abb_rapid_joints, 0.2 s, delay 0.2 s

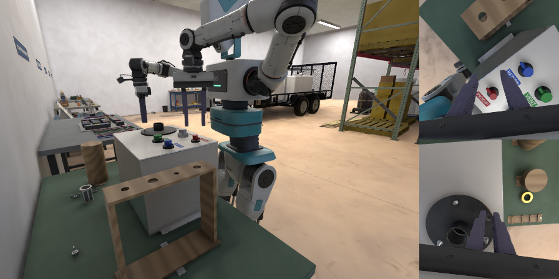R joints 108 36 -100 97 -75 90 60, 468 -165 346, -1 -2 -100, -2 -100 2, 15. L joints 142 52 -123 125 -60 82 -47, 342 221 389, 0 0 -100, 95 -33 0, 47. Torso joints 399. Base. Camera 576 847 522, -40 -87 -28, -91 42 -2
T_ROB_R: MoveAbsJ [108.4,36.3,-99.9,96.8,-75.3,90.4,60.3], vmax, fine, tool0;
T_ROB_R: g_MoveTo 14.6;
T_ROB_L: MoveAbsJ [141.8,52.0,-123.4,125.0,-60.0,82.4,-47.3], vmax, fine, tool0;
T_ROB_L: g_MoveTo 46.6;
Set_torso [399.4];
Set_base [0.0,0.0,0.0];

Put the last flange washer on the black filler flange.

T_ROB_R: MoveAbsJ [106.1,24.8,-99.1,90.0,-75.8,88.2,67.3], vmax, fine, tool0;
T_ROB_R: g_MoveTo 10.7;
T_ROB_L: MoveAbsJ [141.9,52.0,-123.4,125.0,-59.9,82.4,-47.3], vmax, fine, tool0;
